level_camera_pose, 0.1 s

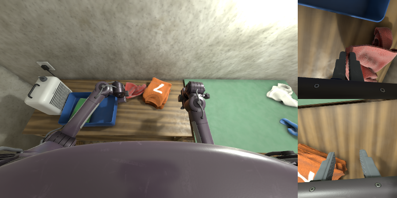R 211 627 322, 0 99 14, 0 14 -99, 44. L -179 690 408, -5 95 32, -14 -32 94, 5. Base. Head 0 60. Camera 779, 0 87 50, 100 0 0
R553657331500599514500514401044 L455673352495595532486468594005 B500500500 E500500

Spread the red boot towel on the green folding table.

L455667349495592538487462591007
